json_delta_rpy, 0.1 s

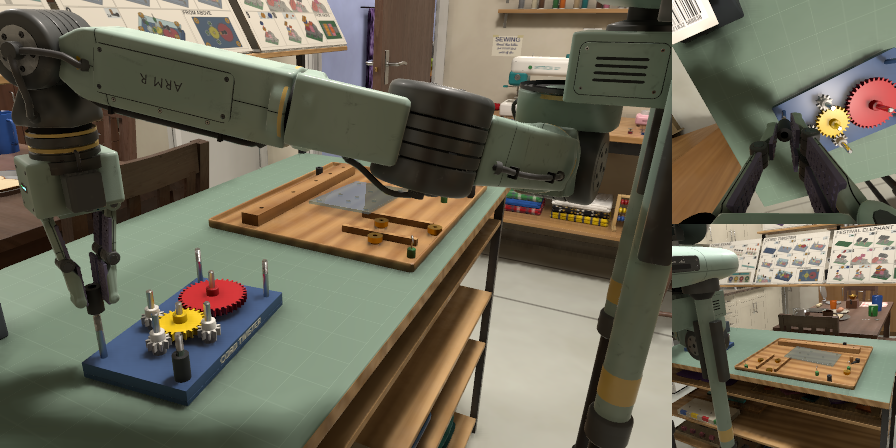R 638 469 113, -1 0 -100, -34 -94 0, 15. Base. Camera 166 795 384, 43 -83 -36, -88 -47 0

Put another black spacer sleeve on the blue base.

{"arm": {"position": {"x": 0.1, "y": 0.0, "z": -1.8}, "rotation": {"roll": 0.0, "pitch": 0.0, "yaw": -0.5}, "grip": 0.07}}
